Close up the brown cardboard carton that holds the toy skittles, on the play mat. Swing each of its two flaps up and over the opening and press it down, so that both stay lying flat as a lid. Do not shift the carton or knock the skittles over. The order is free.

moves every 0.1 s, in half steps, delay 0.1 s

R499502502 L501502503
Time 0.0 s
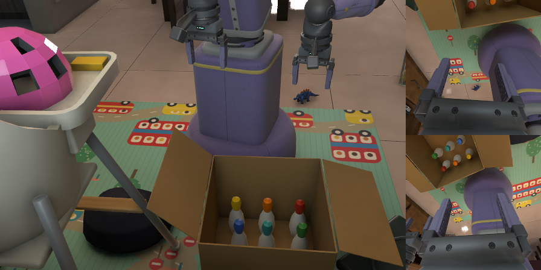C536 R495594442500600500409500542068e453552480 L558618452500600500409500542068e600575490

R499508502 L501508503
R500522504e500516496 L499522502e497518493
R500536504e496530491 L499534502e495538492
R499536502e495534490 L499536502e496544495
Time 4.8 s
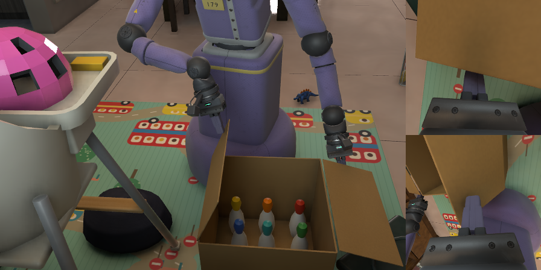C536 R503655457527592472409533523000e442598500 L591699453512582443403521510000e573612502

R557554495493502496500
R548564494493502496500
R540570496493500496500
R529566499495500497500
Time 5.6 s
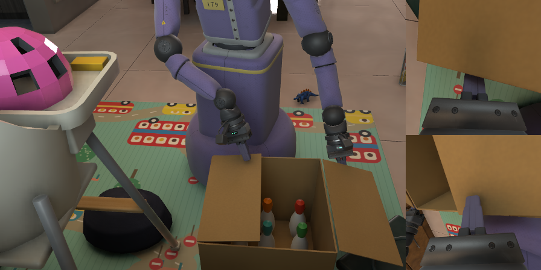C536 R519679455530588464411540522000e467608501 L591698451512581443403521510000e574611502

R499522502 L511466493499500502500
R499514502 L515452495500500504500
L516442496500500507500
R497510501500500500500 L512430500499500509500
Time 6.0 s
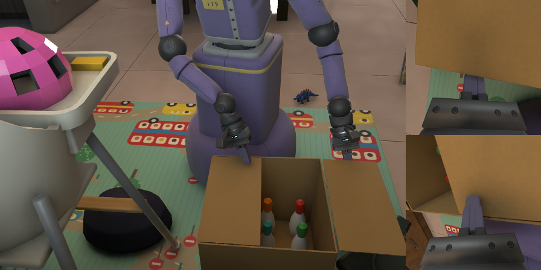C536 R519681455531588464411540522000e470609502 L594689450510582444402519510000e579607508

L505420503499500509500
L491414504499500509500
L475412503499500509500
R499510502 L453418504499500509500
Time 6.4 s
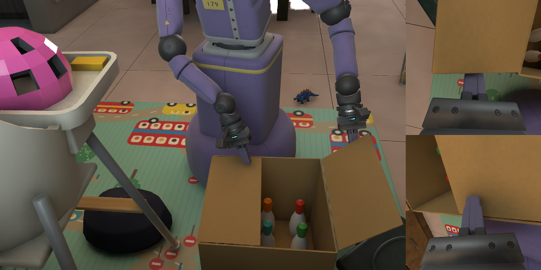C536 R519681455531588464411540522000e469609502 L593671451505583444401512510000e589596518

L435432503499500509500
L422452501500500507500
L411470500500500507500
L404492500499500509500
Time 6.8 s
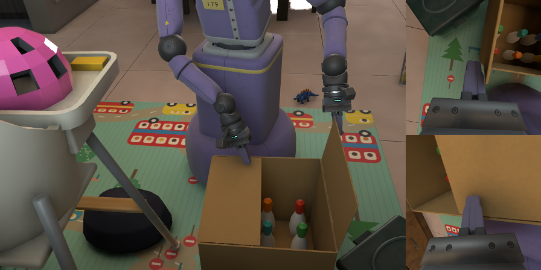C536 R519681455531588464411540522000e469609502 L578657452500583445401507510000e588592527

L402512499501500510500
L408532497501500510500
L415548497501500510500
L428560498502500508500
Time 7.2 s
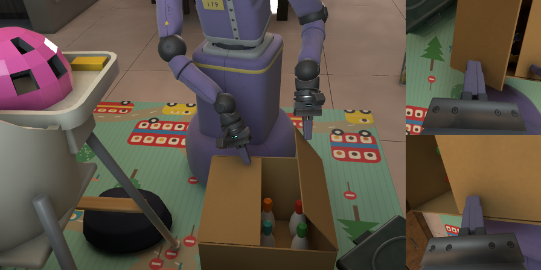C536 R519681455531588464411540522000e469609502 L557661451495583445400500509000e576602528

L446564500501500505500
L463562503501500505500
L476556504501500505500
L486546503501500505500
